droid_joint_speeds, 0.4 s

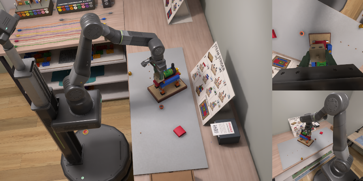R joints -14 34 82 0 64 -15, 561 59 196, 0 -1 -100, -48 87 0, 45. Torso joints 477. Base. Camera 524 -1143 1548, -6 63 -77, 99 -5 -12

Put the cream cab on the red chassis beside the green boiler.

[-0.06, 0.04, 0.03, 0.00, -0.06, 0.16, 0.68, 0.000, 0.000, 0.000, 0.000]
